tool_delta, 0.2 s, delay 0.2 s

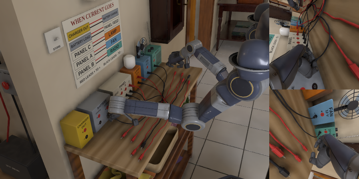R 202 714 1396, 16 84 52, -96 0 29, 8, tips 18 30 107, 18 64 107, 6 43 74, -10 40 66, -22 39 59. L -162 740 958, -54 80 26, -43 0 -90, 2, tips 18 -35 107, 18 -57 108, 6 -46 63, -10 -43 55, -22 -42 50. Base. Camera 757, -4 52 85, 100 7 0

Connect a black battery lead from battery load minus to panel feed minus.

R501500500500500500499t500500500i500500500m500500499r500500500l501500499 L491501490500496500498t501484491i503513492m500500500r500500500l500500500 B500500500
